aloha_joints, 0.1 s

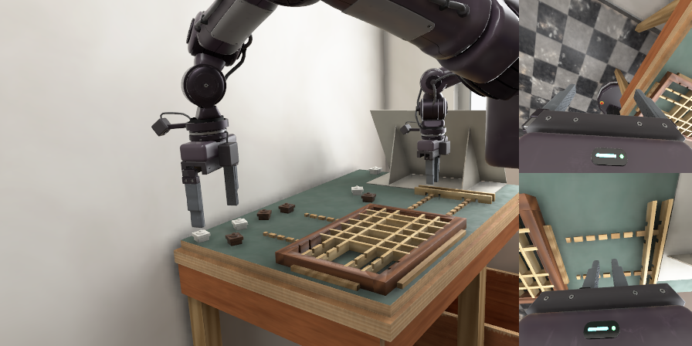R joints 105 75 -121 99 -73 1 -67, 427 -430 110, 0 0 -100, -1 -100 0, 22. L joints 136 56 -142 99 -75 21 143, 476 372 236, 0 0 -100, 31 -95 0, 110. Torso joints 764. Base. Camera -97 867 462, 67 -71 -22, -74 -67 -8
[2.368, 0.984, -2.481, 1.727, -1.304, 0.373, 2.488, 1.00, 1.838, 1.316, -2.120, 1.719, -1.270, 0.025, -1.177, 0.20, 0.764, 0.000, 0.000, 0.000]

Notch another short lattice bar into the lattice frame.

[2.368, 0.983, -2.481, 1.727, -1.304, 0.373, 2.488, 1.00, 1.825, 1.353, -2.135, 1.585, -1.251, 0.048, -1.340, 0.20, 0.764, 0.000, 0.000, 0.000]
